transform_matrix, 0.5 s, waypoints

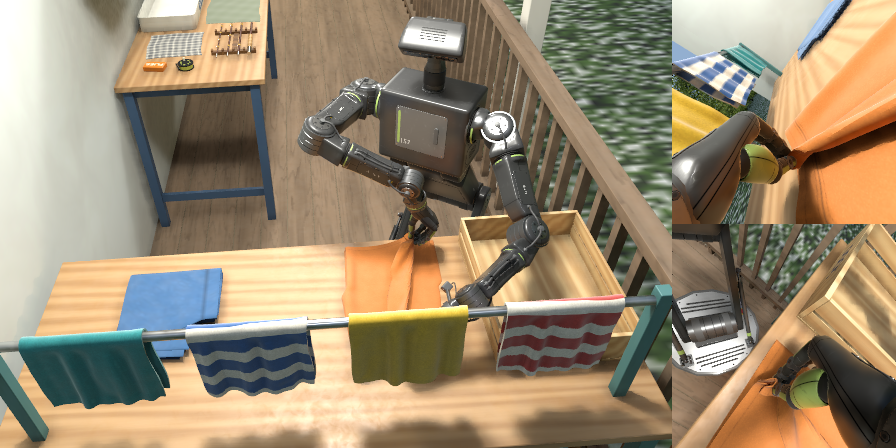R 273 75 864, 20 -30 -93, -58 73 -36, 0, tips 16 39 125, 22 52 126, 8 51 125, -12 47 122, -28 49 109. L 677 233 850, 44 -12 -89, -53 77 -36, 0, tips 19 -43 124, 18 -57 125, 7 -49 126, -12 -47 121, -27 -49 109. Base. Camera 1550 582 2119, -64 -39 -66, -50 87 -3
right matrix: -0.791 -0.580 0.197 0.273 -0.611 0.732 -0.301 0.075 0.031 -0.359 -0.933 0.864; gripper: 0.000; thumb: 0.016 0.039 0.125; index: 0.022 0.052 0.126; middle: 0.008 0.051 0.125; ring: -0.012 0.047 0.122; little: -0.028 0.049 0.109
left matrix: -0.726 -0.532 0.436 0.677 -0.632 0.766 -0.118 0.233 -0.271 -0.362 -0.892 0.850; gripper: 0.000; thumb: 0.019 -0.043 0.124; index: 0.018 -0.057 0.125; middle: 0.007 -0.049 0.126; ring: -0.012 -0.047 0.121; little: -0.027 -0.049 0.109
base: 0.000 0.000 0.000

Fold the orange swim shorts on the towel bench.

right matrix: -0.792 -0.570 0.217 0.261 -0.609 0.718 -0.337 0.088 0.036 -0.399 -0.916 0.834; thumb: 0.020 0.080 0.102; index: 0.019 0.028 0.114; middle: 0.005 0.040 0.119; ring: -0.012 0.046 0.122
left matrix: -0.743 -0.517 0.425 0.667 -0.622 0.769 -0.151 0.245 -0.249 -0.376 -0.892 0.830; thumb: 0.021 -0.079 0.102; index: 0.020 -0.037 0.116; middle: 0.005 -0.038 0.119; ring: -0.012 -0.046 0.122
